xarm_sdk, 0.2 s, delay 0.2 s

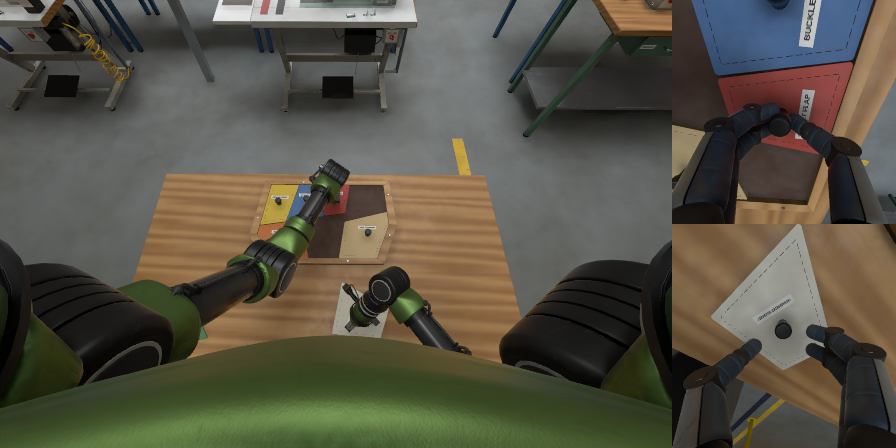R 175 -80 930, 4 -3 -100, 69 -72 5, 49, tips 0 -34 145, 12 32 146, -12 32 147. L 604 6 890, -4 0 -100, 100 -2 -4, 8, tips 0 12 145, 12 -14 146, -12 -14 146. Base. Head 0 66. Camera 92 -1 1781, 41 0 -91, 0 -100 0
right.set_servo_cartesian([175.1, -79.7, 929.6, 177.3, -0.2, 43.6])
right.set_gripper_position(327)
right.move_thumb(0.0, -33.6, 145.1)
right.move_index(11.5, 32.2, 146.4)
right.move_middle(-11.5, 31.8, 146.7)
left.set_servo_cartesian([604.0, 5.7, 890.5, -177.5, -0.1, 89.1])
left.set_gripper_position(57)
left.move_thumb(0.0, 11.9, 144.5)
left.move_index(11.5, -13.6, 145.7)
left.move_middle(-11.5, -13.6, 145.9)
base.move(0.0, 0.0, 0.0)
head.move(0.1, 66.0)

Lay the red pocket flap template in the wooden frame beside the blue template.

right.set_servo_cartesian([174.8, -79.6, 929.7, 177.2, -0.2, 43.6])
right.set_gripper_position(328)
right.move_thumb(0.0, -34.0, 145.1)
right.move_index(11.5, 32.4, 146.4)
right.move_middle(-11.5, 32.0, 146.7)
left.set_servo_cartesian([604.6, 6.6, 888.0, -177.5, -0.1, 89.0])
left.set_gripper_position(0)
left.move_thumb(0.0, 5.9, 142.6)
left.move_index(11.5, -7.1, 143.2)
left.move_middle(-11.5, -7.1, 143.4)
base.move(-0.1, 0.0, 0.0)
head.move(0.2, 66.0)
